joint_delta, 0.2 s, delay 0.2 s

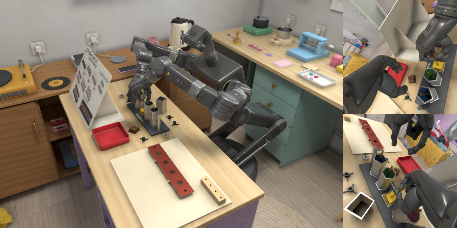R joints 131 39 -86 112 -89 65 -135, 527 -44 92, -7 14 -99, 82 58 3, 0, tips 18 34 107, 19 54 108, 6 44 67, -10 42 59, -21 41 54. L joints 135 36 -82 94 98 -75 23, 582 67 167, 0 0 -100, -77 64 0, 44, tips 15 -17 124, 24 -76 125, 6 -76 125, -10 -40 66, -21 -39 60. Torso joints 69. Base. Camera 1010 1127 878, -40 -72 -57, -88 48 0

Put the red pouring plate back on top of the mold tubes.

R500500500500500500500510t500495500i499511500m500500504r500499506l500500503 L500500500500500500500501t500500500i500500500m500499500r500500499l500500500 B500500500
